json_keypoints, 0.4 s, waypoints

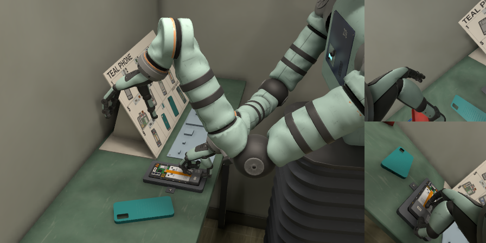R 397 54 17, 0 -2 -100, 99 -17 0, 14, tips 14 20 90, 15 57 91, 5 37 56. L 535 188 284, 0 0 -100, -100 0 0, 81, tips 13 10 103, 18 -89 104, 3 -90 105. Base. Camera 346 899 695, 9 -86 -51, -99 -11 1
{"right": {"points": [397.7, 55.8, 137.3, 380.5, 56.6, 17.3, 414.4, 50.9, 17.3], "thumb": [14.2, 19.8, 90.4], "index": [14.5, 57.0, 91.3], "middle": [5.4, 36.7, 55.5]}, "left": {"points": [535.1, 188.2, 404.0, 484.6, 188.2, 284.1, 585.2, 188.2, 283.9], "thumb": [12.7, 10.3, 103.3], "index": [17.8, -89.0, 104.3], "middle": [3.4, -89.5, 105.3]}, "base": [0.0, 0.0, 0.000]}

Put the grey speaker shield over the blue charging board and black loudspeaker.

{"right": {"points": [397.6, 56.6, 139.8, 378.9, 57.7, 19.8, 415.9, 51.4, 19.8], "thumb": [14.2, 19.3, 90.5], "index": [13.5, 60.3, 91.3], "middle": [5.4, 36.7, 55.4]}, "left": {"points": [535.2, 188.0, 404.1, 484.6, 188.2, 284.2, 585.2, 188.2, 283.9]}, "base": [0.1, 0.0, 0.000]}
